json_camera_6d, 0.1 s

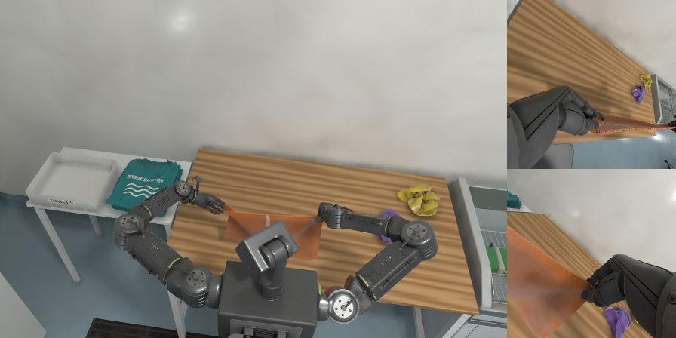R 265 195 1664, -11 58 81, 4 -81 58, 0, tips 13 31 105, 19 42 106, 2 37 105, -10 38 102, -23 73 92. L -118 151 1691, 89 45 -5, -7 2 -100, 0, tips 10 -35 104, 19 -41 105, 4 -43 106, -11 -38 102, -24 -40 92. Base. Camera 1651, 3 -69 -72
{"right": {"position": [0.265, 0.195, 1.664], "rotation": [-0.993, -0.098, -0.068, 0.040, -0.810, 0.585], "gripper": 0.000, "thumb": [0.013, 0.031, 0.105], "index": [0.019, 0.042, 0.106], "middle": [0.002, 0.037, 0.105], "ring": [-0.010, 0.038, 0.102], "little": [-0.023, 0.073, 0.092]}, "left": {"position": [-0.118, 0.151, 1.691], "rotation": [0.447, -0.893, -0.048, -0.068, 0.019, -0.998], "gripper": 0.000, "thumb": [0.010, -0.035, 0.104], "index": [0.019, -0.041, 0.105], "middle": [0.004, -0.043, 0.106], "ring": [-0.011, -0.038, 0.102], "little": [-0.024, -0.040, 0.092]}, "base": [0.000, 0.000, 0.000]}

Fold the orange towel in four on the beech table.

{"right": {"position": [0.264, 0.195, 1.664], "rotation": [-0.993, -0.096, -0.067, 0.039, -0.810, 0.585], "gripper": 0.000, "thumb": [0.018, 0.064, 0.087], "index": [0.015, 0.023, 0.097], "middle": [0.005, 0.030, 0.101], "ring": [-0.011, 0.038, 0.103], "little": [-0.023, 0.073, 0.093]}, "left": {"position": [-0.118, 0.151, 1.691], "rotation": [0.445, -0.894, -0.048, -0.069, 0.019, -0.997], "gripper": 0.000, "thumb": [0.017, -0.067, 0.085], "index": [0.015, -0.022, 0.096], "middle": [0.004, -0.033, 0.100], "ring": [-0.011, -0.039, 0.102], "little": [-0.023, -0.041, 0.092]}, "base": [-0.004, 0.022, -0.003]}
